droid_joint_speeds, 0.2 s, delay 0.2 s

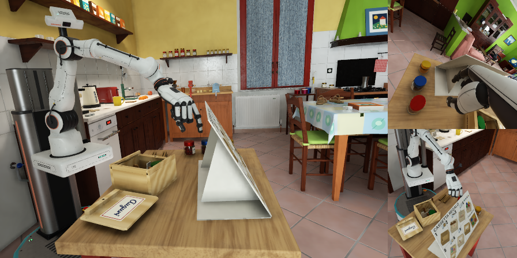R joints -17 14 98 -30 38 22, 692 171 912, 1 0 -100, 100 -2 1, 18, tips 23 63 174, 31 143 177, 9 62 105, -14 57 94, -30 56 84. Torso joints 366. Base. Camera 1223 -592 1122, -52 82 -23, 85 52 -6

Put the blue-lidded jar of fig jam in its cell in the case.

[-0.50, 0.50, -0.66, -0.68, 0.94, 0.86, 0.86, 0.000, 0.000, 0.000, 0.000, 0.000, 0.000, 0.000, 0.000, 0.000, 0.000, 0.000, 0.000, 0.000, 0.000, 0.000, 0.000, 0.000, 0.000, 0.00]
